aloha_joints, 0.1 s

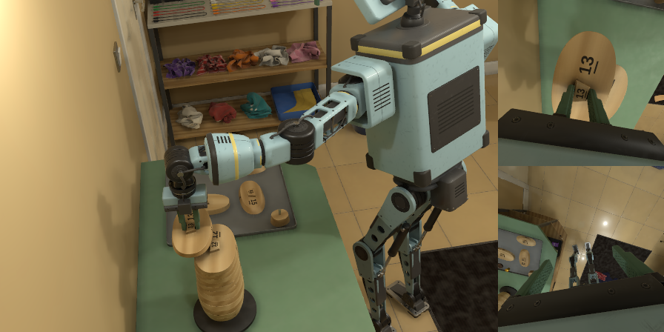R joints 124 15 -78 64 -78 114 -126, 515 -102 550, 0 0 -100, 0 -100 0, 110. L joints 91 112 -79 48 93 -93 -98, 37 859 334, 0 0 -100, -57 -82 0, 25. Torso joints 497. Base. Camera -1004 1352 1395, 66 -44 -61, -60 -79 -8
[1.595, 1.956, -1.378, 0.835, 1.621, -1.630, -1.716, 0.23, 2.165, 0.260, -1.355, 1.116, -1.362, 1.998, -2.203, 1.00, 0.497, 0.000, 0.000, 0.000]

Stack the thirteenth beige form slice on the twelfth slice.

[1.632, 2.075, -1.438, 0.971, 1.642, -1.610, -1.706, 0.00, 2.166, 0.260, -1.355, 1.115, -1.362, 1.998, -2.204, 1.00, 0.497, 0.000, 0.000, 0.000]
